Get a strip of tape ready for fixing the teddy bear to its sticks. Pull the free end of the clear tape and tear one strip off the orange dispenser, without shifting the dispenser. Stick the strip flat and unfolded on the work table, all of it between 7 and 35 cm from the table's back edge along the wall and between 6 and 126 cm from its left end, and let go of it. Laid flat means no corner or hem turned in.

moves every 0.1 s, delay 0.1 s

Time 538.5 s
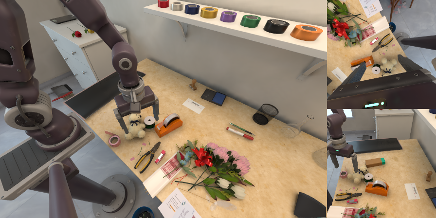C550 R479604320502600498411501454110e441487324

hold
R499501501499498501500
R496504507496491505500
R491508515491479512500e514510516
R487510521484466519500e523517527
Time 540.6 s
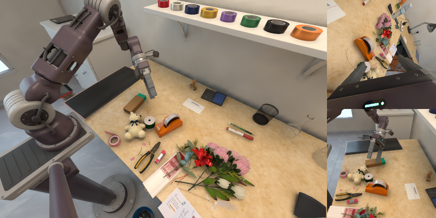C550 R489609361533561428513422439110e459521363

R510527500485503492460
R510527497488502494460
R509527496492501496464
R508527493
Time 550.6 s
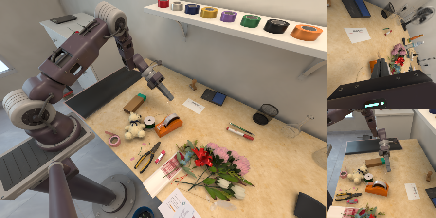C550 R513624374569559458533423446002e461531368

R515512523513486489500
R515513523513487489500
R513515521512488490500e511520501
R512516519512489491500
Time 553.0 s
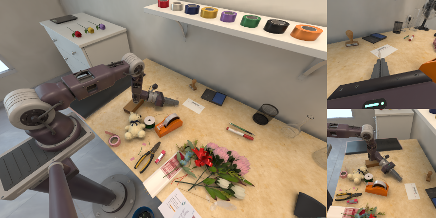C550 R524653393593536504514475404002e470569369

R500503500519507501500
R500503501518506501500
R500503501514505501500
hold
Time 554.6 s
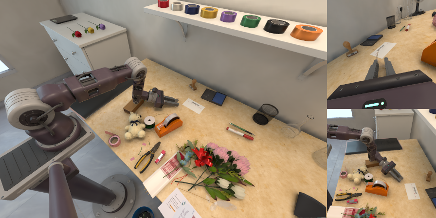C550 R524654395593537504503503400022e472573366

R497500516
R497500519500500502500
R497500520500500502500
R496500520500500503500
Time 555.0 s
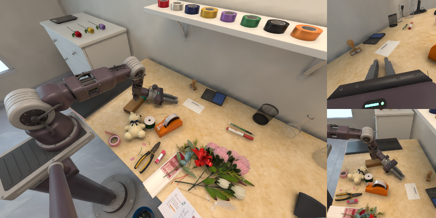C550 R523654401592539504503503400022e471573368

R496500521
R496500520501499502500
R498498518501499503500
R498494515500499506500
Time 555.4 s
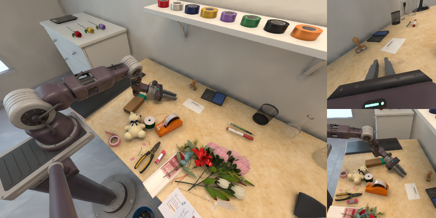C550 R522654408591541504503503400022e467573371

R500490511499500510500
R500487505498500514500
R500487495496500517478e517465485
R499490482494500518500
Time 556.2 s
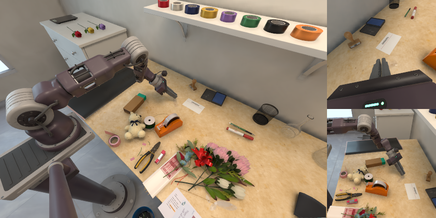C550 R521647399566575497504492400000e477549359

R499499471493501516500
R499500482495501514500
R500500492498501512500
R501500497502501512500e510498484
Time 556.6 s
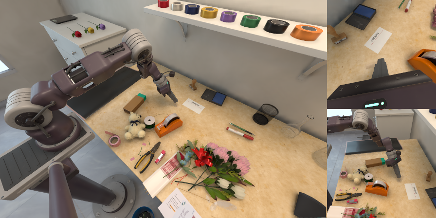C550 R520647391552585491506487401000e480544354

R501501499505500513500
R501502499508499514500
R500503500511499515500
R500502501513499515500
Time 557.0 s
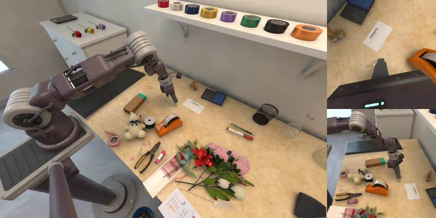C550 R520647391535594500508497400000e485543344

R500503501514499516500
R500503501515498515500
R500503501516498515500
R500503502516498514500
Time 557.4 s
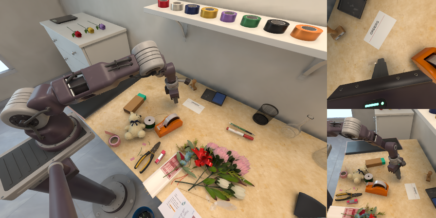C550 R520648391518597517508516402000e490544334

R500504501514499512500
R500505501513499511500
R500505500511499509500
R501505500508499506500
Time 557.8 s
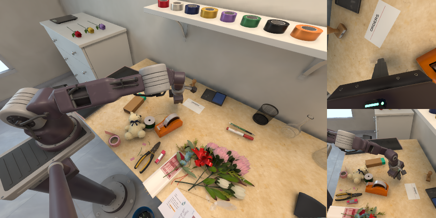C550 R520650392501593537505536407000e495554319

R502508499506500503500
R502513497504500502500
R503515497
R501513498
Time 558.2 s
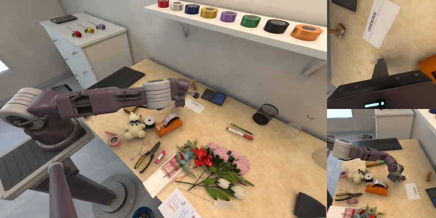C550 R521653391498591542504542409000e496559316

R501508500
hold
hold
R500501505502500499500
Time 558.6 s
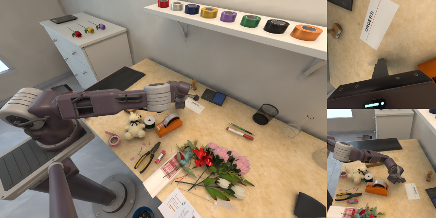C550 R521656391497591542504542409000e496562316

R499500511504500500500
R498500516505500500500e500509501
R497500519506500500500
R497500520507500500500
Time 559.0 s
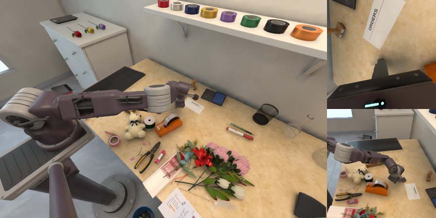C550 R521655395498589546504546411000e496563316

R497500521508500500500
R497500519507500500500
R497500518507500500500
R497500518506500501500
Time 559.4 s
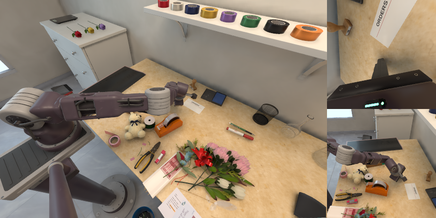C550 R520655403497583555504555417000e496568317

R498500517506500501500
R498500516505500500500
R498500514505500500500
R499500510
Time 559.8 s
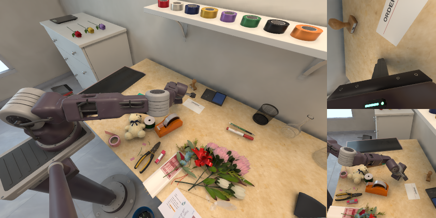C550 R519655408497580560504560420000e495571319

hold
R500500501
hold
hold
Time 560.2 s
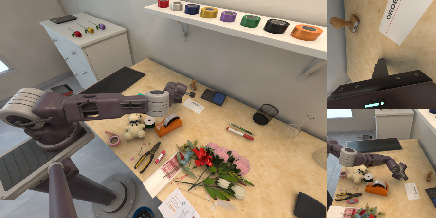C550 R519655410497579561504562421000e495572320

R498493501500500500540
R495485500499500500540
R489475494497500500540
R484468487494500499540
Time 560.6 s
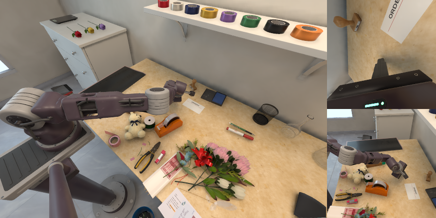C550 R518652410497579561504561421008e495569319

R481464482492500499540e498446494
R482463480491500500531e495449493
R484461479491500500500e492454491
R486462480491499500500e491458492
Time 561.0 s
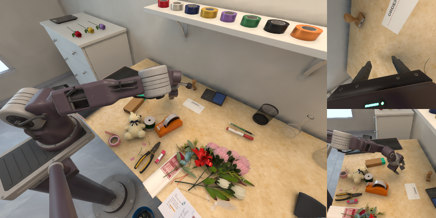C550 R511638404498585553504553415070e495550318

R490473486
R495488494497499501500
R499498499499500501500
hold
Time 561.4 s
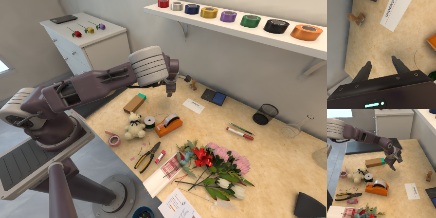C550 R508629399498588547505547412070e492538315

hold
hold
hold
hold
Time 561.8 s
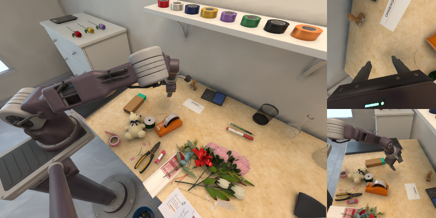C550 R508629399497588547504547412070e492539316

hold
hold
hold
hold
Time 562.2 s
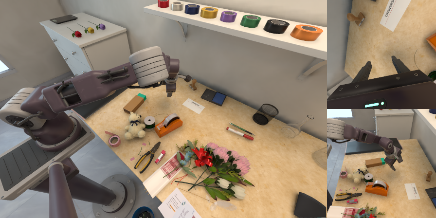C550 R508629399497588547504547412070e492539316

hold
hold
hold
hold
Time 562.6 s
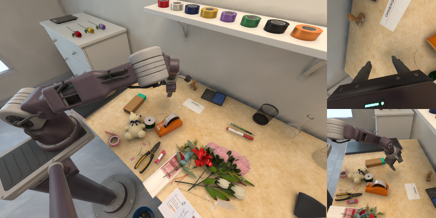C550 R508629399497588547504547412070e492539316

hold
hold
hold
hold
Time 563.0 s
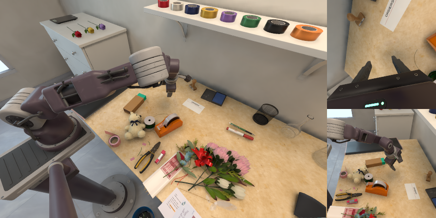C550 R508629399497588547504547412070e492539316

done
